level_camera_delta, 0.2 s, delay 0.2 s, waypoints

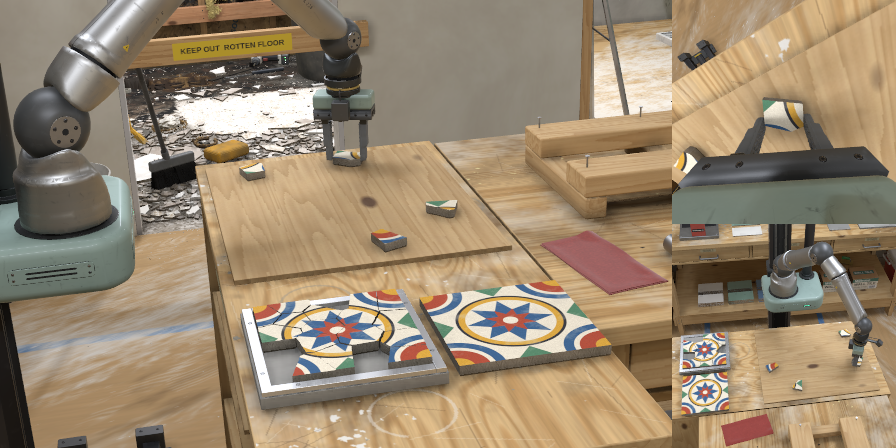R -15 690 2035, 0 100 0, 98 0 -19, 54. Base. Camera 723, -2 38 92, 100 5 0

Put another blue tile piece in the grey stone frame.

R500500500500500500489 B500499500
